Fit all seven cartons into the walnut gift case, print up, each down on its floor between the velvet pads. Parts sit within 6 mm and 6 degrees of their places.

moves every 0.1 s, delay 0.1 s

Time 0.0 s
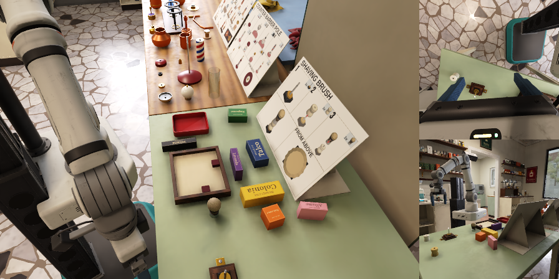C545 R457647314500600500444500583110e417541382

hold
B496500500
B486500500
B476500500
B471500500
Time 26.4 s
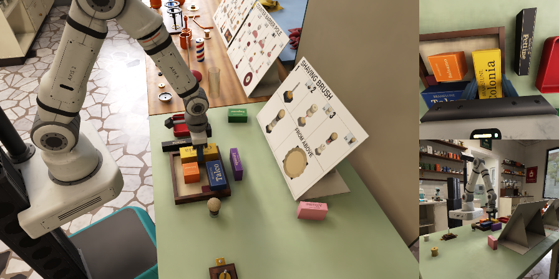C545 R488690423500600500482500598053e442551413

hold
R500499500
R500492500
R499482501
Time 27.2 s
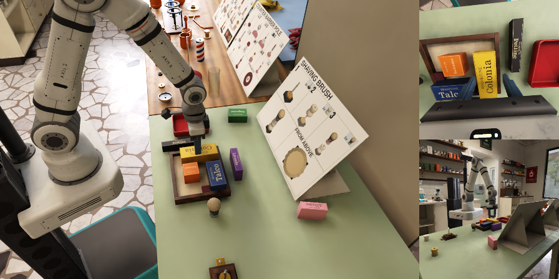C545 R484679426501600500482500598060e429544412

R465503532
R470514527
R481519517
R490519509
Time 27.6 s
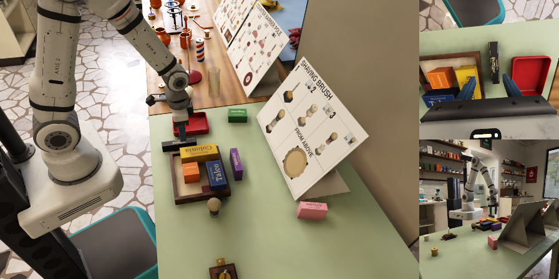C545 R470681439501600499482501598060e425544418

R497512503
hold
hold
hold
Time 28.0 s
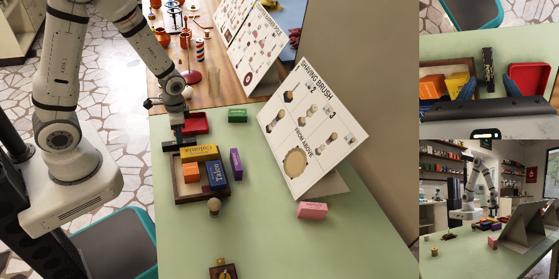C545 R469685440501600500482500598060e428545420

R499508500500500501482
R499516500
R500519500500500501500
R500518500
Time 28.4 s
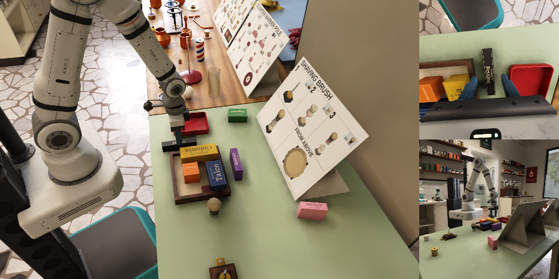C545 R469688440500600500482500598049e431547421

R500516499
R500515499
R500509500
hold
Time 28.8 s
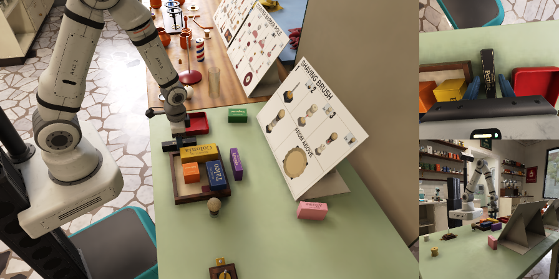C545 R469695440499600500482500598042e437551424

hold
R500500500
R500500500500500500460
R500500500500500500460
R500500500500500500460
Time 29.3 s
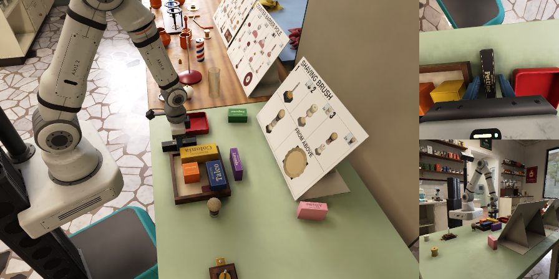C545 R469696440499600500482500598042e438551425

R500500500500500500461
hold
hold
R500498500
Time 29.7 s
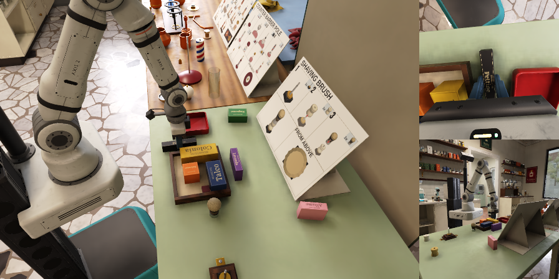C545 R469696440499600500482500598023e438551425

R500489500500498500500
R500479500500493500500
R499472499500483500500
R500469499500474500500
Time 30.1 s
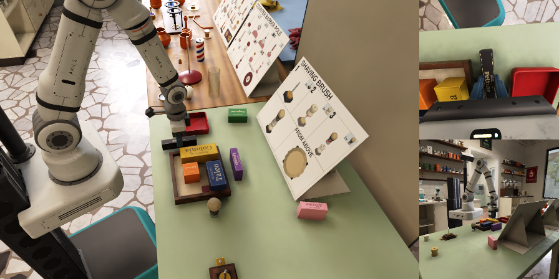C545 R469692440499600500478500597023e434549423

R500468496500469500500
R500469491500468500500
R500474483500468500500
R501479477500468500500
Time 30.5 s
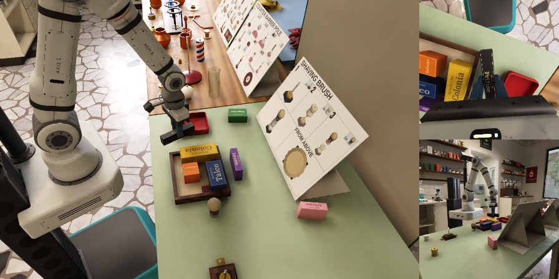C545 R469679438500600500440500580023e423543416

R502486472500467500500
R502492470499467500500
R502497468499467499500
R501500468500467499500
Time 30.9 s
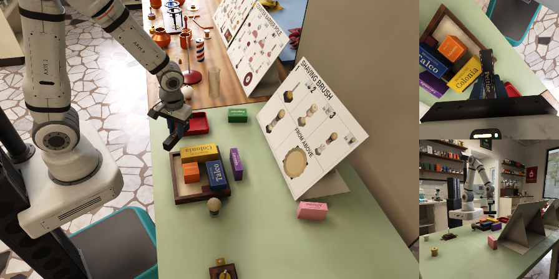C545 R469672427500600500410499544023e416540409

R501504468500468500500
R501508470499469500500
R501514477499475500500
R500517484500482500500
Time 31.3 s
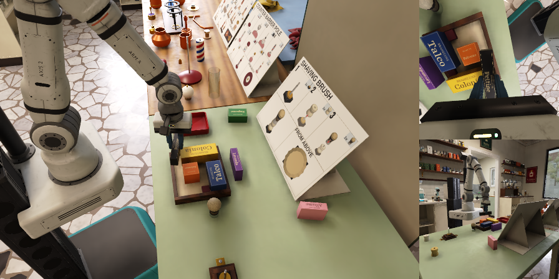C545 R470675413500600500400500494023e418540405

R500512492500491500500
hold
hold
hold
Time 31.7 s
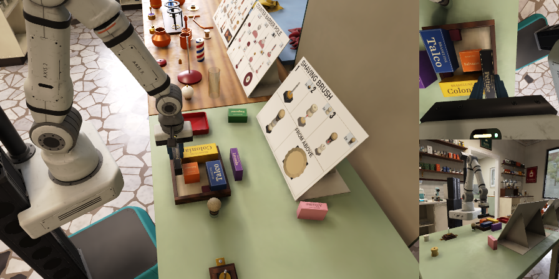C545 R470679410500600500402500482023e421541404

R500501500
R499503500
R499507500
R500510500
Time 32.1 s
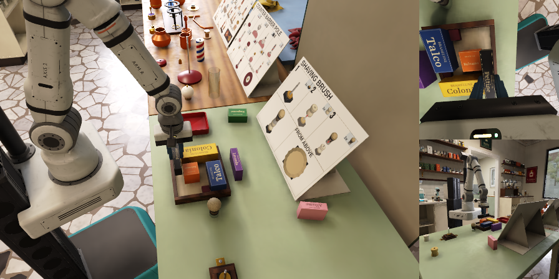C545 R469679410500600500402500482023e422541404

R500514500
R501516500
R501513500
R501510499
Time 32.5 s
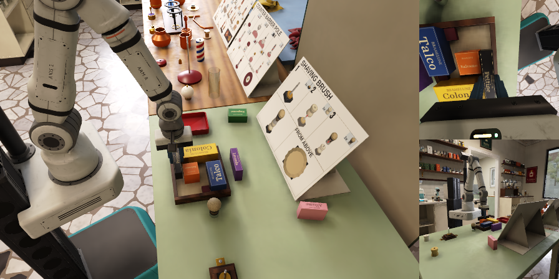C545 R470685410500600500402500482023e428543405

R501508499500499499500
R501508499
R500508500
R499508501
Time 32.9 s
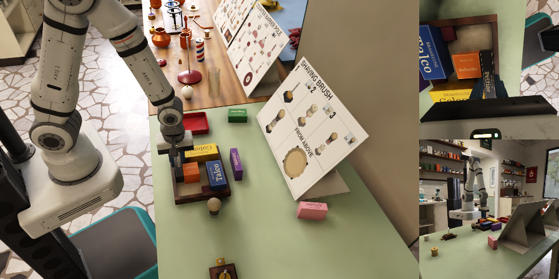C545 R470689409500600500402500482023e433546405

R499508501
R499507501
R499505501
hold
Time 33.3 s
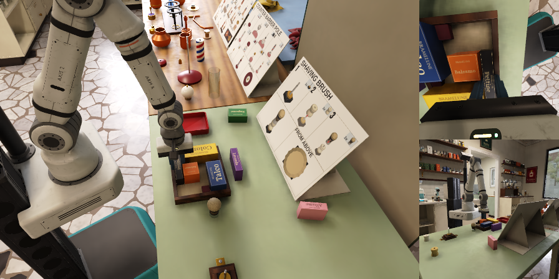C545 R470693410500600500402500482023e436547406

hold
R500500500500500500540
R500499500500500500540
R500499500501500500540
